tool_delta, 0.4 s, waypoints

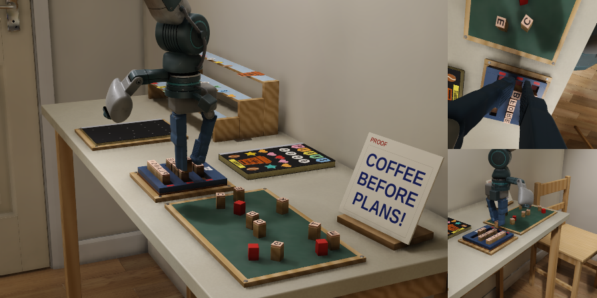R -74 447 1345, 0 100 0, -92 0 -40, 15. Camera 502, 0 30 95, 100 0 0

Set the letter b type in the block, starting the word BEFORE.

R500500510500500500497
